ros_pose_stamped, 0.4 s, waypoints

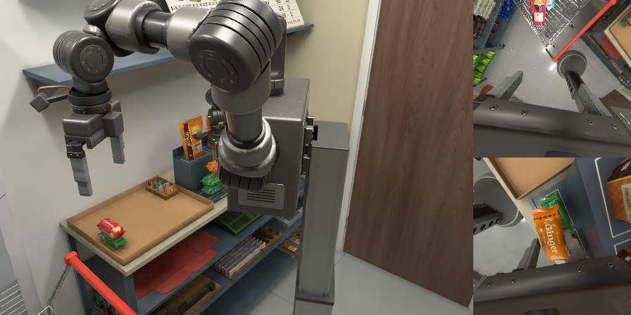R 329 -499 1021, 0 1 -100, 73 -68 0, 49. L 296 447 1474, 0 0 -100, 0 -100 0, 110. Base. Camera -71 1017 1822, 19 -87 -45, -98 -21 0
right_pose: {position: {x: 0.3294, y: -0.4992, z: 1.0208}, orientation: {x: -0.916, y: -0.401, z: -0.003, w: 0.003}}
right_gripper: {position: 0.0494}
left_pose: {position: {x: 0.2960, y: 0.4468, z: 1.4744}, orientation: {x: 1.000, y: 0.000, z: 0.000, w: 0.000}}
left_gripper: {position: 0.1100}
base: {forward: 0.0000, left: 0.0000, turn_left: 0.000}

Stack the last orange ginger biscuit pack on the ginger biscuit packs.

right_pose: {position: {x: 0.2913, y: -0.5997, z: 1.0208}, orientation: {x: -0.861, y: -0.509, z: 0.000, w: 0.000}}
right_gripper: {position: 0.0254}
left_pose: {position: {x: 0.2961, y: 0.4475, z: 1.4742}, orientation: {x: 1.000, y: 0.000, z: 0.000, w: 0.000}}
base: {forward: 0.0000, left: -0.0001, turn_left: 0.000}
